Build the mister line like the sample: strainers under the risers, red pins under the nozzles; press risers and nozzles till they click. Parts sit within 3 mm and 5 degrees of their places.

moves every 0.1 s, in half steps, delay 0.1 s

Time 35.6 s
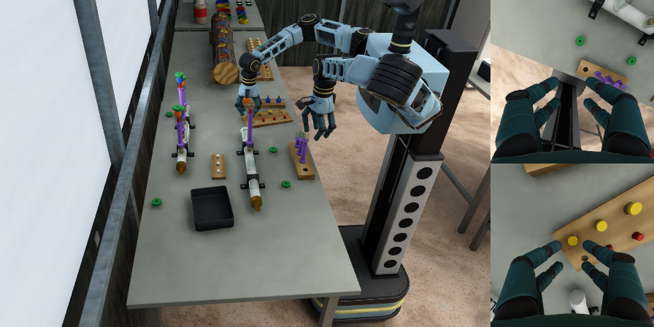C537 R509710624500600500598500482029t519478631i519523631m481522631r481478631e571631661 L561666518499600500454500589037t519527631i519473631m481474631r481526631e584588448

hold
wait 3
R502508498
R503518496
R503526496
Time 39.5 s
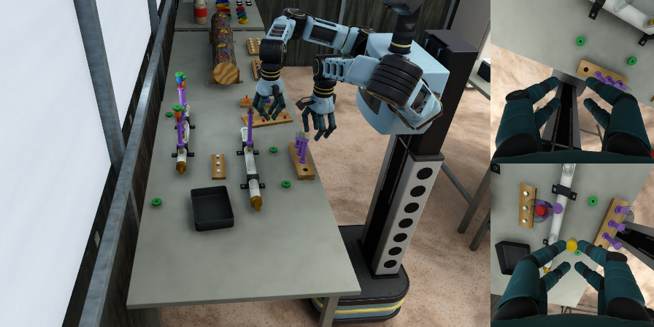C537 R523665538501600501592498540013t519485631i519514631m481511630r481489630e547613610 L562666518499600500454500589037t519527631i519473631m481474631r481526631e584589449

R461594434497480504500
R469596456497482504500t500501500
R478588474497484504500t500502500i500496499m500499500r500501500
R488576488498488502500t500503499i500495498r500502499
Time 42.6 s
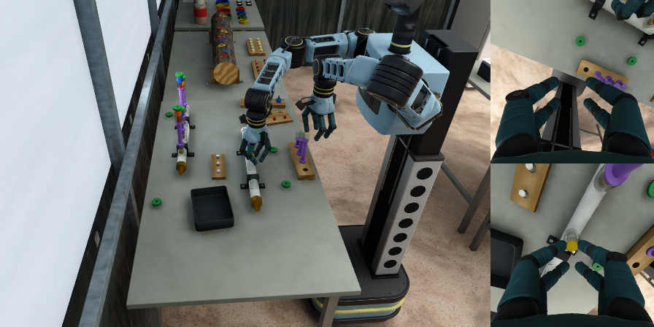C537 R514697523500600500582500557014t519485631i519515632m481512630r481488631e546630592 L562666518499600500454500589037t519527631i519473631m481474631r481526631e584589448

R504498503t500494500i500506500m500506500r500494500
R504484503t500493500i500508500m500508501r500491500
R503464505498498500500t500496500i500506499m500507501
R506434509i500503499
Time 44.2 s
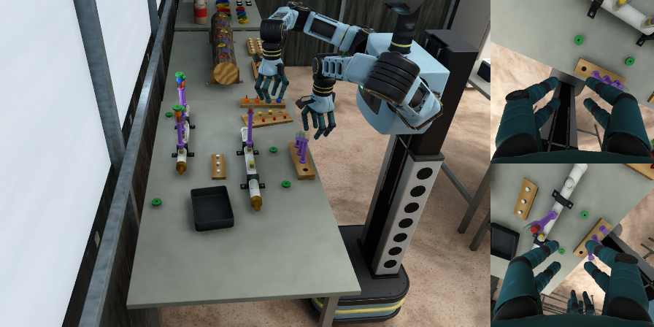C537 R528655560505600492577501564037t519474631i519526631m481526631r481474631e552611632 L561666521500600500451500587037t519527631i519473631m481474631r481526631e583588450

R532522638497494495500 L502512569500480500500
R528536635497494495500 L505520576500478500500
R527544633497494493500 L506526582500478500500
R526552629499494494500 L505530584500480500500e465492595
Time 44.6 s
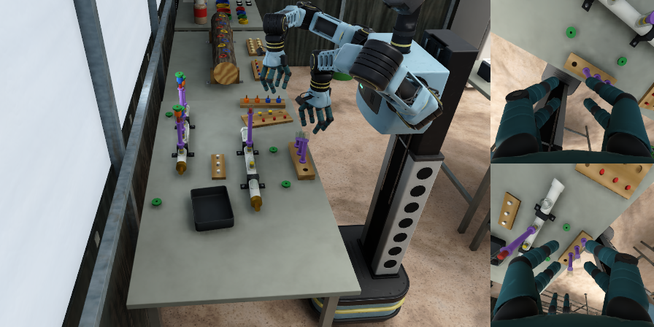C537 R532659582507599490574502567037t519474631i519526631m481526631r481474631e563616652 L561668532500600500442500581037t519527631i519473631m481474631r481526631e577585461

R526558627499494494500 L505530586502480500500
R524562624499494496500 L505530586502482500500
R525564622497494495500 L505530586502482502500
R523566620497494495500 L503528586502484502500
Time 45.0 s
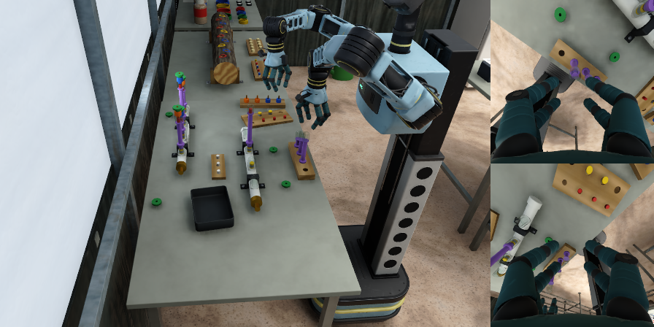C537 R536669604510599488572501570037t519474631i519526631m481526631r481474631e579623666 L562674547500600499433501574037t519527631i519473631m481474631r481526631e571585478

R523570618499494496500 L501526586502486500500
R524570616499494496500 L499528583502488500500
R526570616499492496500 L496532579502490500500
R526570616498494498500 L496536568502492500500
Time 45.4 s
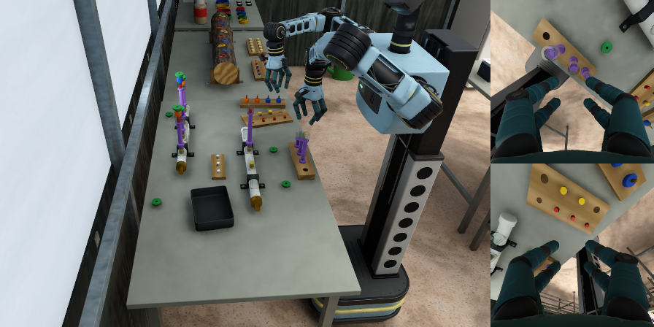C537 R539681624514598486569500572037t519474631i519526631m481526631r481474631e595627673 L562679562500600499427501568037t519527631i519473631m481474631r481526631e568588493

R528570615498494498500 L494540554502494502500
R527566609498494498500 L495544538502496502500
R527562600499494496500 L495544526
R525554586 L497542516502498500500
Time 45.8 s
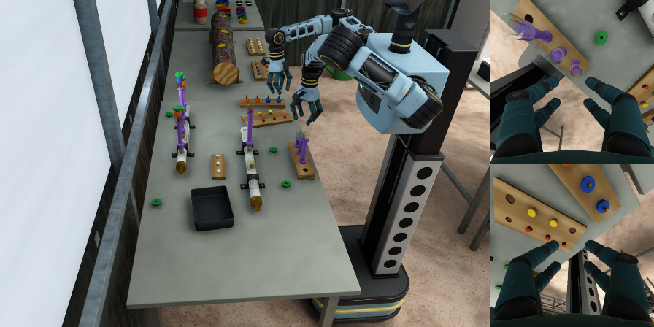C537 R544694646517597485566501575037t519474631i519526631m481526631r481474631e608628675 L560687572500600499424501565037t519527631i519473631m481474631r481526631e566594506

R522546571500496498500 L499538508502498500500
R518536556e516508501 L502532502e496514511
R515528541500498500500 L502524500e499510514
R511518526500498500500 L502518500e497512508
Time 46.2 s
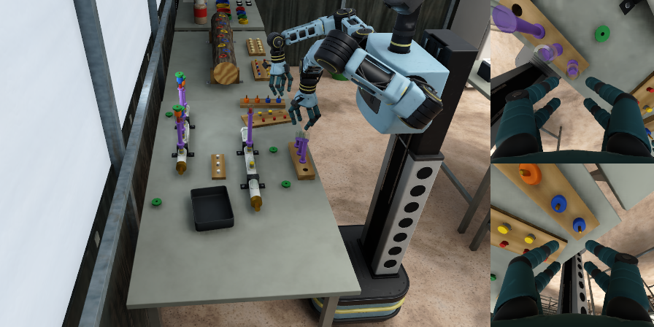C537 R547701656518597484565500576037t519474631i519526631m481526631r481474631e610628675 L560692573500600500424500565037t519527631i519473631m481474631r481526631e565597508

R509512516 L502512500e493514503
R505506507 Le494512499
hold
R502500498500500500500
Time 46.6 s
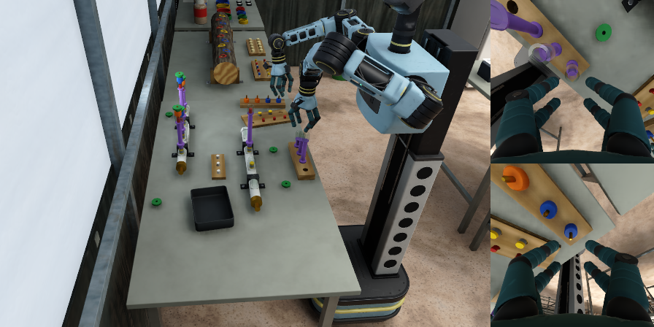C537 R548703659518597484564500576037t519474631i519526631m481526631r481474631e611629676 L560694574500600500424500565037t519527631i519473631m481474631r481526631e564599509

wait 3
R500498498
L501500494
hold
hold
L503498496
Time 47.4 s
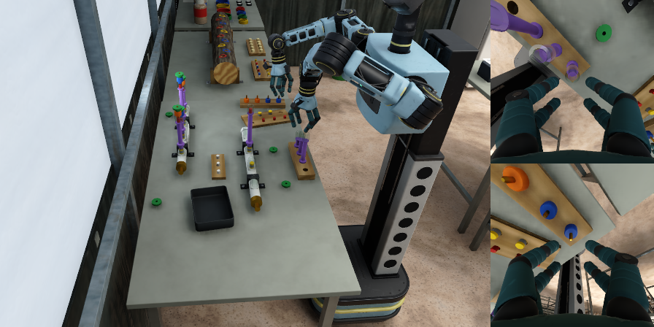C537 R548703659518597484564500576037t519474631i519526631m481526631r481474631e611629676 L560694573500600500424500565037t519527631i519473631m481474631r481526631e564599508

hold
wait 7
L500518498e489522502
L498536500e482542501
L498558500e474564499
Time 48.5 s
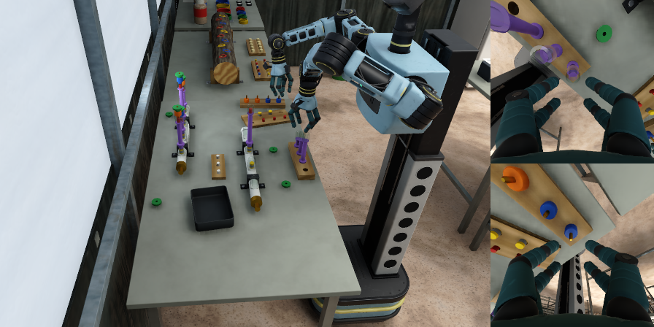C537 R548703659518597484564500576037t519474631i519526631m481526631r481474631e611629676 L560695573500600500424500565037t519527631i519473631m481474631r481526631e564599508

L500568500e474576499
L502566498e476576498
L502556498t500495500i500505500m500506500r500494500e481568493
L502538498t500489500i500511500m500512500r500488500e487550492
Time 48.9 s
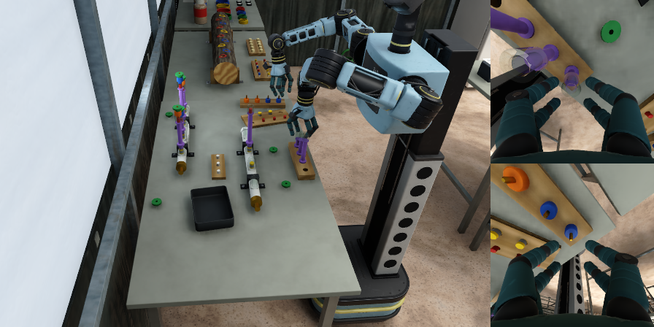C537 R548703659518597484564500576037t519474631i519526631m481526631r481474631e611629676 L559705573500600500424501565037t519527631i519473631m481474631r481526631e559611508

L502522498t500489500i500512500m500512500r500488500e492536497
L502510498t500490500i500511500m500511500r500490500e496518497
Lt500491497i500514495m500515494r500486495e498510500
Lt500478489i500533481m500533480r500467480
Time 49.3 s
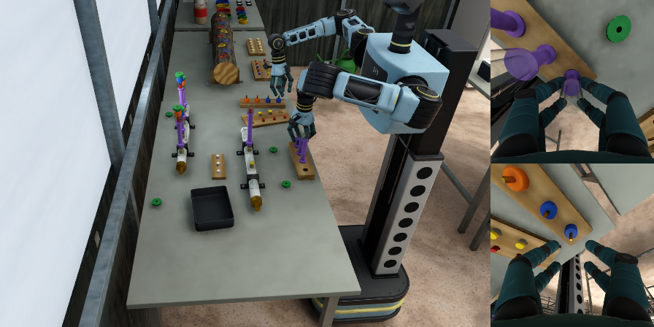C537 R548703659518597484564500576037t519474631i519526631m481526631r481474631e611629676 L559711573500600500424500565014t519515631i519484631m481485631r481515631e558618507

Lt500468478i500545461m500542462r500457462
Lt500470480i500543464m500535469r500464469
L502498498t500471482i500543466m500534471r500465471
L502492498t500472483r500466471
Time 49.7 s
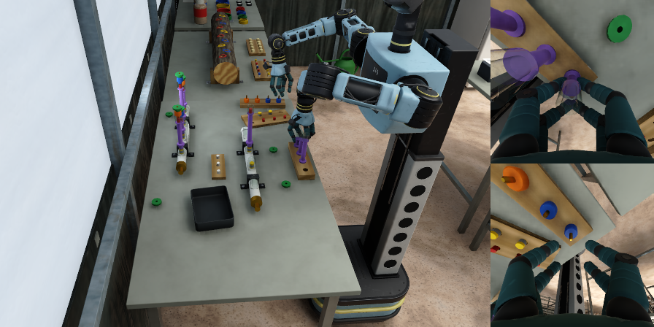C537 R548703659518597484564500576037t519474631i519526631m481526631r481474631e611629676 L559711573500600500424500565008t519511629i519487630m481496627r481505627e557618507

L502482498e497504491
L502472498m500534472
L502462498r500466472
L500448498500496500500
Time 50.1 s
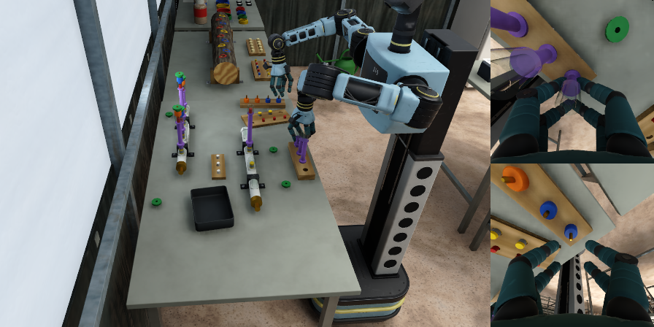C537 R548703659518597484564500576037t519474631i519526631m481526631r481474631e611629676 L559709573500600500424500565008t519511629i519487630m481495627r481505627e557618505

L498432498500494500500
L493410493498490498500t499473484i500542466m500533472
L486390485498488498500
L478380474498486498500
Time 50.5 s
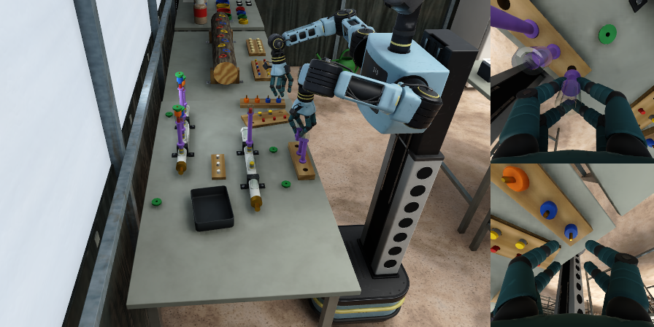C537 R548703659518597484564500576037t519474631i519526631m481526631r481474631e611629676 L559698573500600500422500562008t519511629i519487630m481496627r481505627e558613502

L468378462498486498500
L457386446496486497500
L447398432497488495500
L438414416497488495500
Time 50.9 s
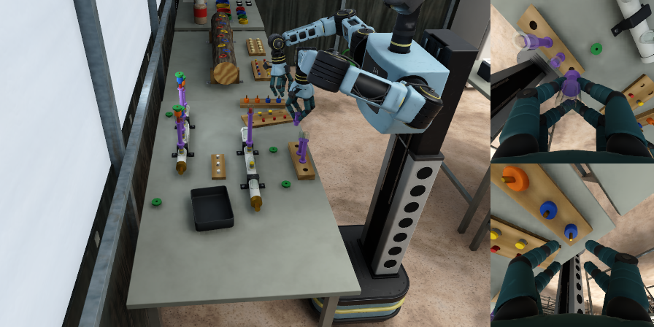C537 R548703659518597484564500576037t519474631i519526631m481526631r481474631e611629676 L554678567501600499417502556008t518511629i519487630m481496627r481505627e559604494

L432430406498490498500i500542467m500533473r500467473
L425448399498490498500
L417464398498490498500
L411484399498490498500
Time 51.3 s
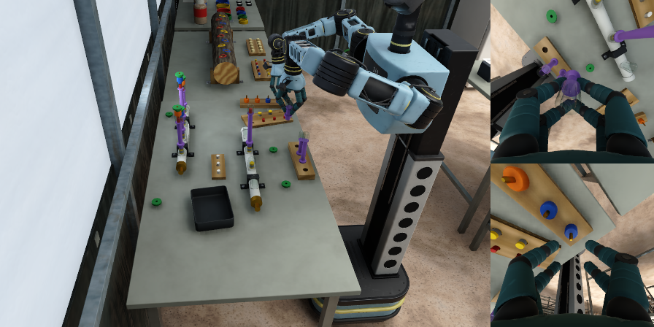C537 R548703659518597484564500576037t519474631i519526631m481526631r481474631e611629676 L543665553503600499414504551008t518511629i519487630m481496627r481505627e561601480

L405502406498492500500
L407524420498494500500
L412542435498494500500
L423566454t500474485
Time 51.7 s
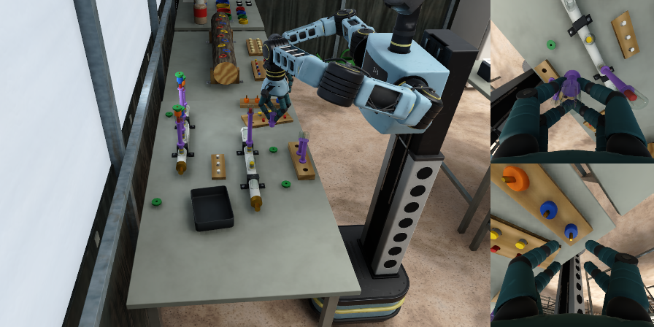C537 R548703659518597484564500576037t519474631i519526631m481526631r481474631e611629676 L527664537505600499411505546008t518511629i519487630m481496627r481505627e562603471

L436582470498496502500
L454590484498496502500
L471586491e484538521
L485576495
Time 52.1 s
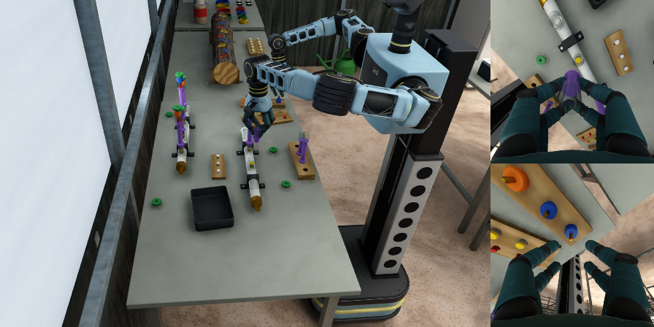C537 R548703659518597484564500576037t519474631i519526631m481526631r481474631e611629676 L515678531506600498410506543008t518512629i519487630m481496627r481505627e558612473

L492560497500498502500
L498544498
L500530498
L502518498
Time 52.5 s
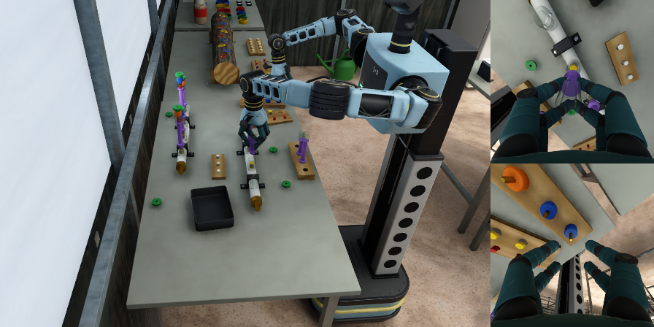C537 R548703659518597484564500576037t519474631i519526631m481526631r481474631e611629676 L513688531506600497410506543008t518512629i519487630m481496627r481505627e557616474

hold
hold
hold
hold
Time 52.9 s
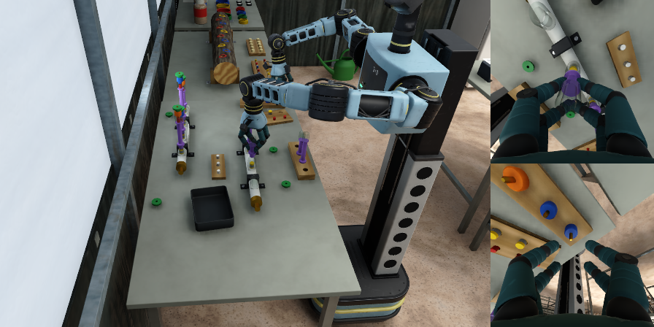C537 R548703659518597484564500576037t519474631i519526631m481526631r481474631e611629676 L513690531505600497410506542008t518512629i519487630m481496627r481505627e557616475

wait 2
L502504498498500502500
L502512498495500503500
L504520499
L505526497
L503520496i499542466
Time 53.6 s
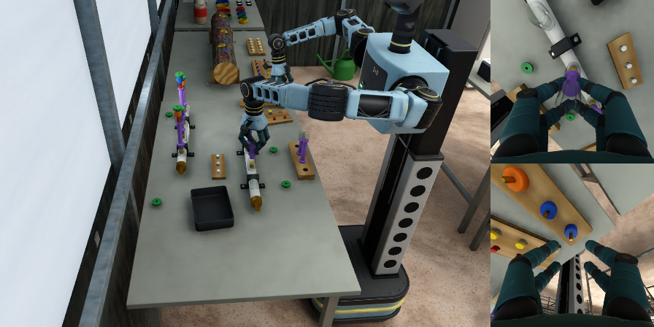C537 R548703659518597484564500576037t519474631i519526631m481526631r481474631e611629676 L513692531504600495410506542008t518512629i519487630m481496627r481505627e557617475

hold
hold
hold
L502506498
L502516498
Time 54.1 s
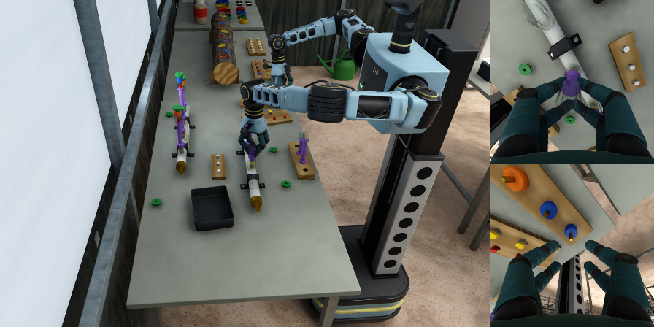C537 R548703659518597484564500576037t519474631i519526631m481526631r481474631e611629676 L513694531504600495410506542008t518512629i519487630m481496627r481505627e557618475

L502524498
L502528498
L505532497
L503538496t500473483i500542467r500467472
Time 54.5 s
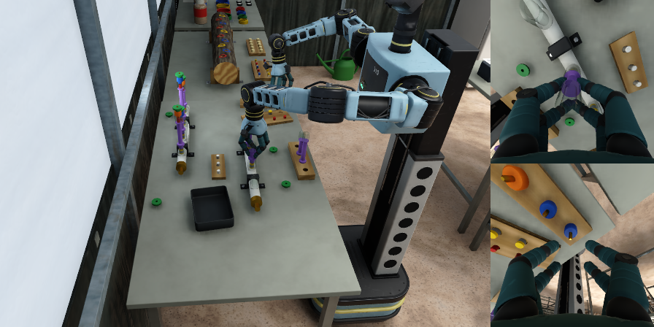C537 R548703659518597484564500576037t519474631i519526631m481526631r481474631e611629676 L513696531503600495409505542008t518512629i519487630m481496627r481505627e556619476

Lt500472483m500534472r500466471
Lt500471482i500544465m500535469r500464469
Lt500469479i500547459m500538463r500462463
Lt500468478i500547457m500539461r500461461
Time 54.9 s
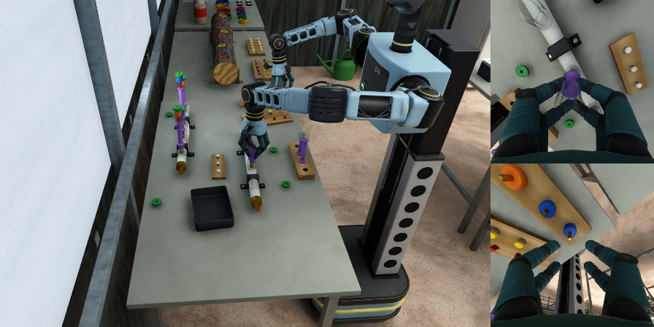C537 R548703659518597484564500576037t519474631i519526631m481526631r481474631e611629675 L513697531502600494409505542008t518511627i519487629m481496627r481505627e556620477

Li500548456r500461460
hold
R497506495 L505522497
R495520493 L503506496
R495534493 L502496498
R499540496 L502492498
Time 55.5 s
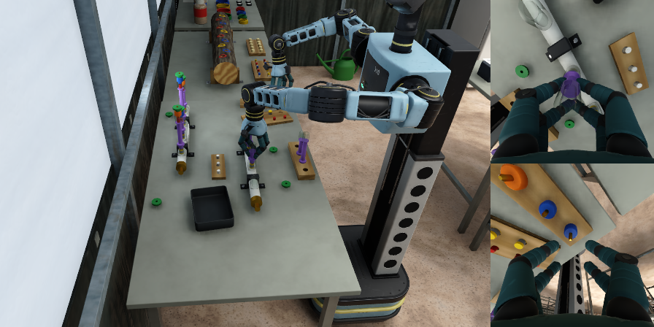C537 R548704659518597484564500576037t519474631i519526631m481526631r481474631e610629675 L513697531503600494410505542008t518511627i519486629m481496627r481505627e556620477

R502538498 L504492499
R504530499 L504492499
R504522499t500512500i500488500m500489500r500512500
hold
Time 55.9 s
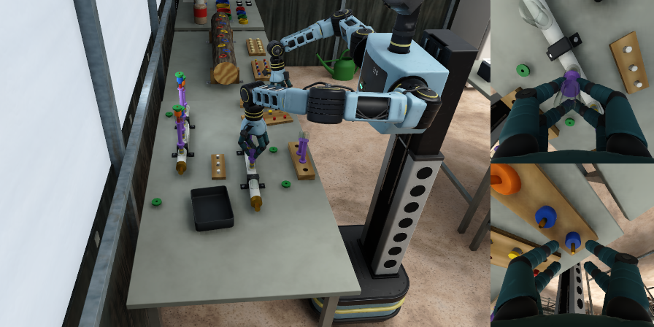C537 R547711659519597484564500576037t519474631i519526631m481526631r481474631e608630675 L513696531504600495410506542008t518511628i519486630m481496627r481505627e556619476

R504506499t500503500i500497500m500497500r500503500
Rt500511495i500482493m500483494r500517493
Rt500524487i500464479m500466480r500534480 Li500547456m500538462r500461462
Rt500531481i500456468m500459470r500541470
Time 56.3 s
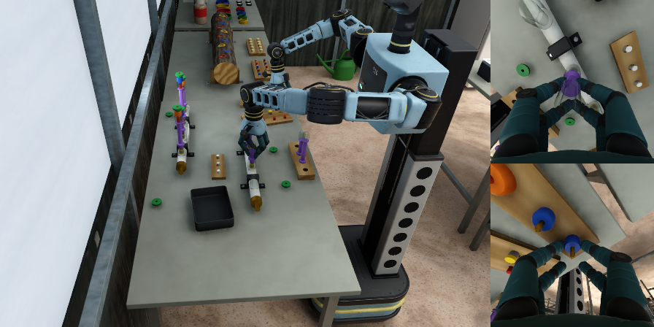C537 R547713658519597484564500576020t519482631i519518631m481516630r481484630e608630675 L513696531504600495410506543008t518511628i519487630m481496627r481505627e556619476

Rt500528484i500457470m500472479r500528479
Rt500528485
hold
Rr500527480 Lt500469479i500547457m500538463r500462463
R503498496
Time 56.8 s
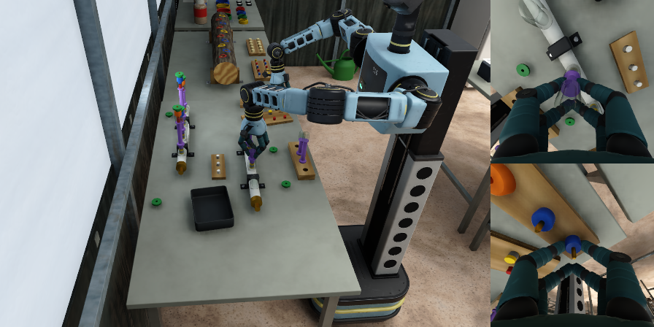C537 R547713658518597484564500576017t519485629i519518631m481505626r481496626e608630675 L513696531504600496410506542008t518511628i519487630m481496627r481505627e557619475

R503500494t500527486i500458471m500473481r500527481
Rt500526486r500526481
hold
Ri500458472m500474481r500526481
Rt500526487r500526482
hold
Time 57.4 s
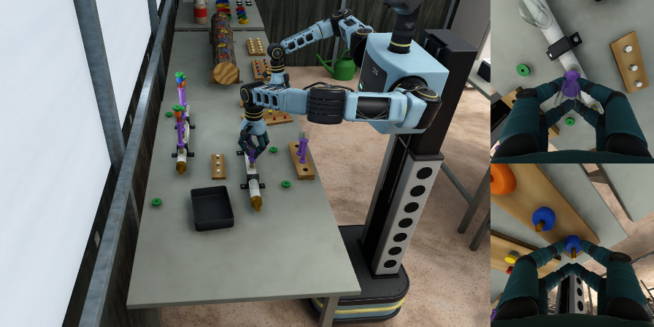C537 R547713658518597484564500576017t519485629i519518631m481505626r481496626e608630675 L513696531504600496410506542008t518511628i519487630m481496627r481505627e556619476

Rt500525487i500459473m500474482r500525482 Lt500475485i500540471m500532474r500468474
L502496498t500491496i500516493m500512493r500488493
R502498498t500525488i500460474m500475483r500524483 L502498498t500501500i500499500m500499500r500501500
R502494498 Lt500503500i500497500m500497500r500503500
R502488498 Lt500504500i500496500m500496500r500504500
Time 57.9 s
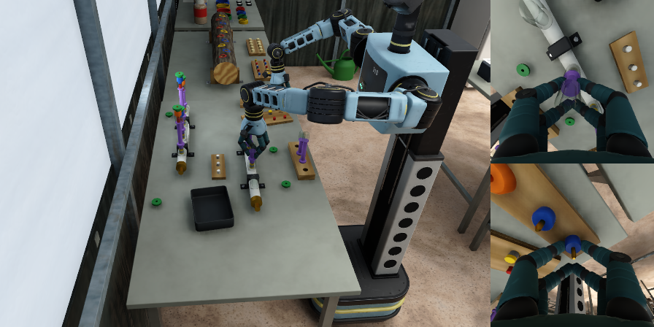C537 R548713658518597484564500576017t519485630i519518631m481505626r481496626e608630675 L513696531504600495410506542012t518513628i519484631m481494628r481507628e556619476

R502478498t500524488i500461475m500476484r500523484 L503492494t500513502i500489500m500485502r500515502
R503472496 L501482492t500513502m500484503r500516503
R498472487500502500500t500523489i500462476m500477485r500523485 L498466487t500508502i500493501m500486503r500514503
R493472472500506500500r500522485 L497452483t500505501i500495500m500489502r500510501
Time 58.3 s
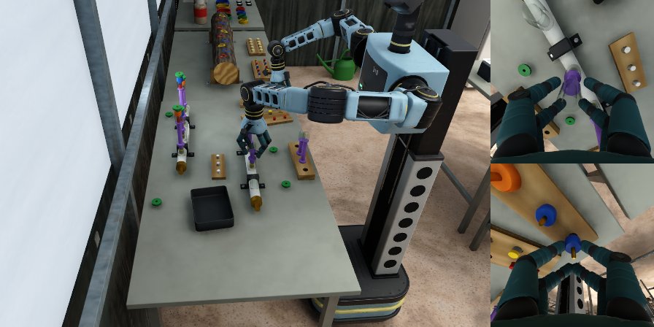C537 R548710658518597484564500576017t519485630i519518631m481505626r481495626e609629675 L513694530504600495410506542034t518525630i519475631m481481630r481520630e557619475

R485468447500510498500 L494436479500502500500t500505501i500495500m500490501r500509501
R477460423500516498500 L494426475
R469450401500520498500 L496422475500504500500i500497500
R463442388502522498500 L501426474500504500500
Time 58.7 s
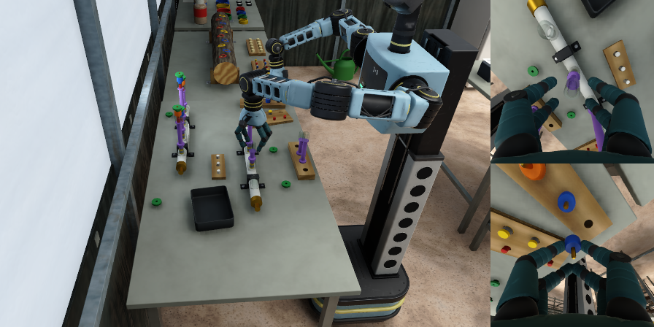C537 R544704649518597483569500572017t519485630i519518631m481505626r481495626e607629675 L512684527504600495410505543044t518530631i519470631m481470631r481529631e558614472

R460438381502524500500 L508440477
R461436379500524500500 L514456478500504500500
R463434378500524498500 L524476480
R463432378498524498500 L534492482502504500500e516486470
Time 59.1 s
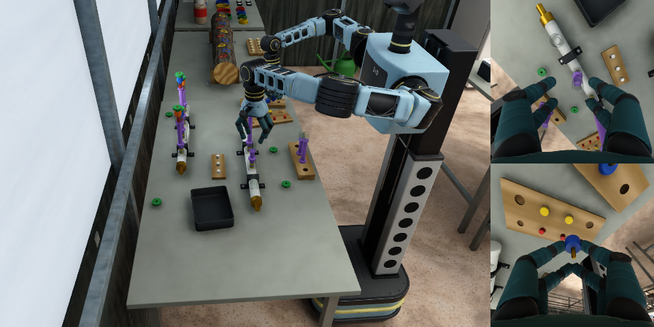C537 R538694629516597482579498562017t519485630i519518631m481505626r481495626e598629674 L513674523503600495411505545045t518531631i519469631m481469631r481530631e560610469

R463432379500524498500e416484469 L546510484e510490477
R462432381500524500500e413478462 L556526484502504500500e514498466
R462430381500524500500 L566542485502506500500
R462430381500524498500 L572556486502508500500
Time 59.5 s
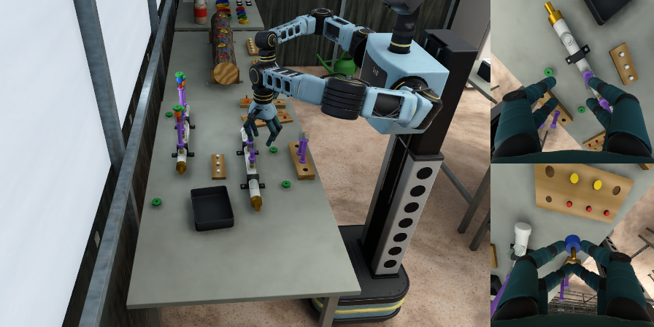C537 R530681606514597481587497549017t519485630i519518631m481505626r481495626e580626667 L521677521502600496412504548045t518531631i519469631m481469631r481530631e564608461

R462430381498524498500 L573566489502510500500
R462430381498524498500 L571572490502512500500
R462432381500526500500 L567574492502512500500
R462432381500526500500e425462417 L564576493502512500500
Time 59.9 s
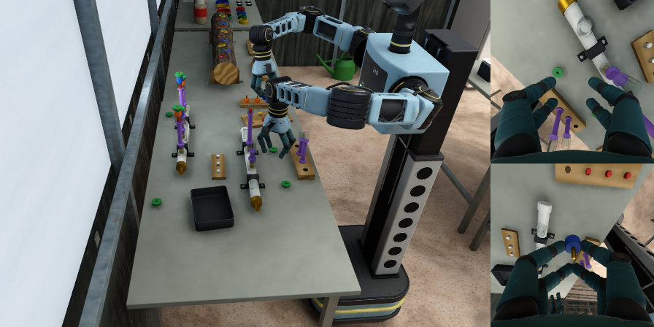C537 R524671589513597479593496538017t519485630i519518631m481505626r481495626e569623659 L532688519502600497415503552045t518531631i519469631m481469631r481530631e565610457

R460432381500524500500 L556574496504512501500
R462434381498524500500 L549572497504512501500
R464438386498524500500t500522490 L539566497504512501500
R465444390498522500500 L533560498502510500500
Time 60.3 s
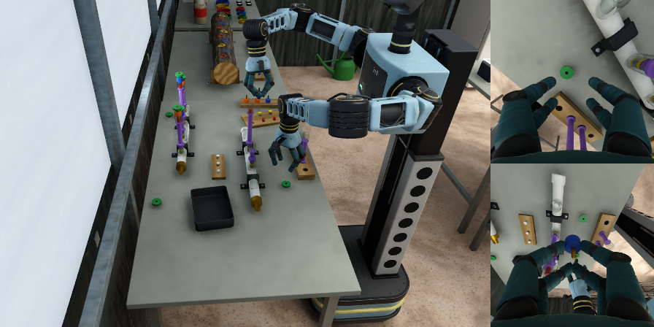C537 R517660569511597478597495524017t519485630i519518631m481505626r481495626e557616645 L540700519501600498419502558045t518531631i519469631m481469631r481530631e566615454

R469454403500520500500 L524552500502510500500
R472466416500516500500 L516544501502508500500e495514503
R479480433500514500500 L510536500502506502500
R485492450498510502500 L506528499502506502500
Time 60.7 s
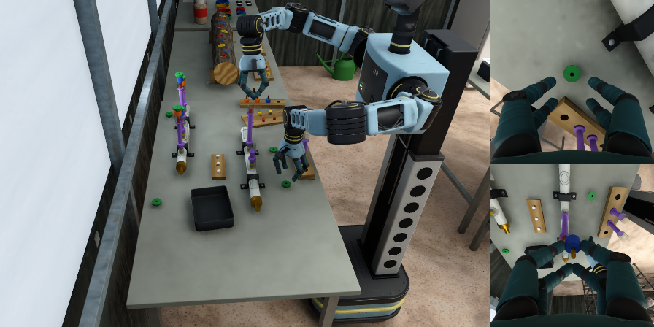C537 R511652552509597477599494513017t519484630i519517631m481505626r481495626e550612629 L544709519501600499422501563045t518531631i519469631m481469631r481530631e565619454

R490500468498508502500 L504520501
R495506483 L504514501
hold
hold
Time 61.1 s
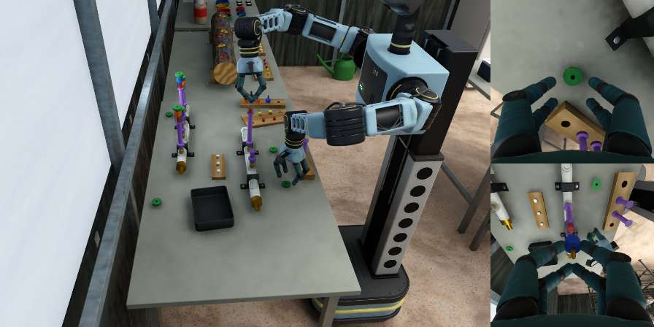C537 R509652547508597476599494509017t519484630i519517631m481505626r481495626e549611622 L544713518500600500423500564045t518531631i519469631m481469631r481530631e564621455

R502502500i501462476m500478486r500521486
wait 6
R504498503 L502500502
hold
hold
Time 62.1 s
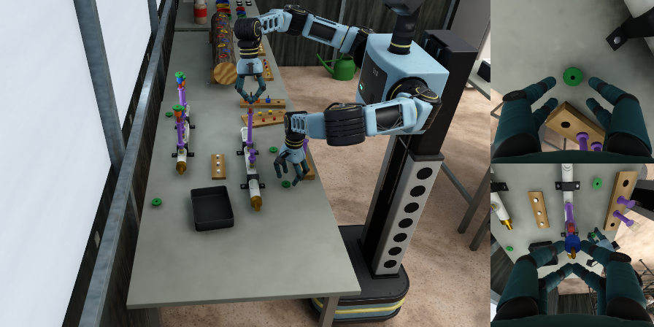C537 R509653547508597476599494509017t519484630i519517631m481505626r481495626e549611622 L544713519500600500423500564045t518531631i519469631m481469631r481530631e564621455

R502500502
L502498500
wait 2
R502504502t499521491i501462475
R502510502498500502500
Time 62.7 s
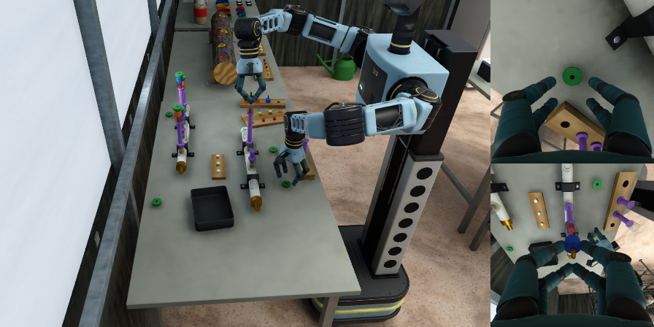C537 R509653547508597476599494509017t519484630i519517631m481505626r481495626e549612622 L544713519500600500423500564045t518531631i519469631m481469631r481530631e564621455

R502516502
R502520500t500522490i501463476
R502520500i501464477
R504520501i501464477m500479486
